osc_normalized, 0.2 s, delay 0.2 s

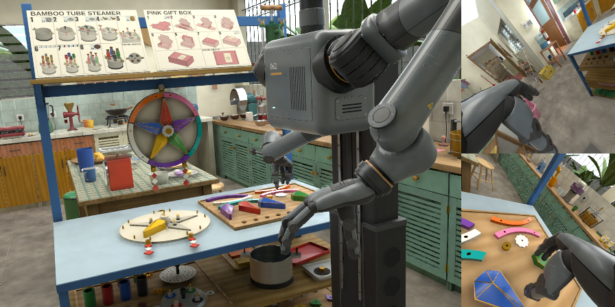R -167 -587 922, 1 0 -100, -83 -56 -1, 61, tips 16 8 124, 27 85 125, 6 85 124, -13 40 66. L 300 368 1083, 18 -10 -98, -86 47 -20, 96, tips 17 13 122, 29 -106 123, 6 -107 125, -18 -107 121. Base. Camera 698 952 1381, -38 -91 -18, -92 40 -7

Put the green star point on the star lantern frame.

[-0.209, -0.008, -0.041, 0.002, 0.006, -0.181, -0.27, 0.000, 0.000, 0.000, 0.000, 0.000, 0.000, 0.000, 0.000, 0.000, 0.000, 0.000, 0.000, 0.000, 0.000, 0.000, 0.000, 0.000, 0.000, -1.00, 0.000, 0.000, 0.000, 0.000, 0.000, 0.000, 0.000, 0.000, 0.000, 0.000, 0.000, 0.000, 0.000, 0.000, 0.000]
